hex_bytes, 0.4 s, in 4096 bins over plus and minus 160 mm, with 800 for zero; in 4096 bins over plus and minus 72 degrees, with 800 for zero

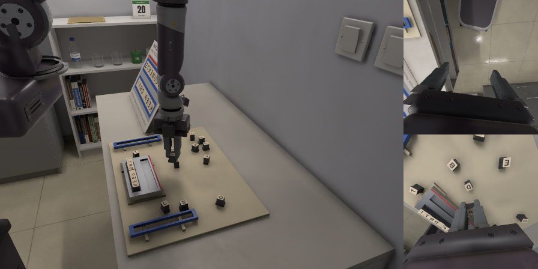R -78 476 692, 0 100 0, 99 0 -17, 17. L -555 350 865, 0 100 0, -100 0 -9, 94. Base. Camera 1381, 1 51 86, 100 -2 0

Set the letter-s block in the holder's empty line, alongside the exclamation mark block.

81D62A8047FD7FD45EDF07FD7FE801800800800000800800800
